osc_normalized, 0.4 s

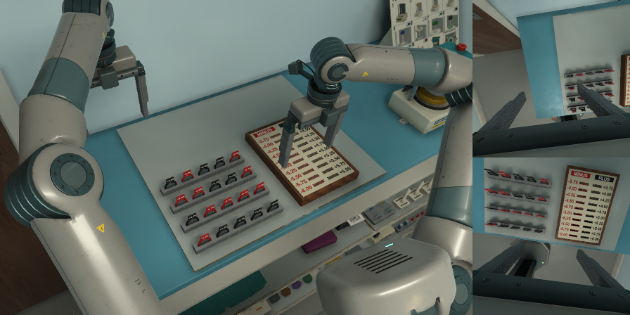R 456 -236 243, 1 0 -100, 0 -100 0, 128. L 697 145 313, 1 0 -100, 0 -100 0, 128. Base. Camera 14 271 917, 55 -38 -74, -52 -85 5

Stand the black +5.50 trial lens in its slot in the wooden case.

[0.052, -0.013, -0.022, 0.001, 0.009, 0.000, -1.00, 0.051, -0.011, -0.029, 0.001, 0.008, 0.000, -1.00, -0.027, 0.002, 0.012]
